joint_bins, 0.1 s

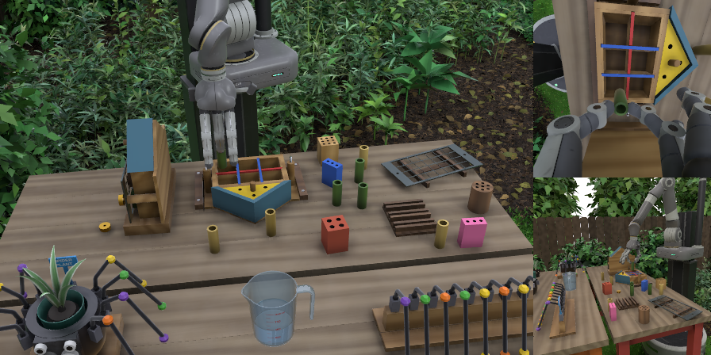R joints -10 7 -42 142 3 33 -30, 354 -168 145, 7 -2 -100, 94 -34 7, 18, tips 0 -24 175, 30 94 176, 0 18 177, -30 97 176. Torso joints 764. Base. Camera 1534 -568 863, -76 34 -56, 43 90 -4

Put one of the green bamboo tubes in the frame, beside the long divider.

119 134 119 127 136 129 121 6 128 128 128 128 128 128 128 128 128 128 128 128 128 128 128 128
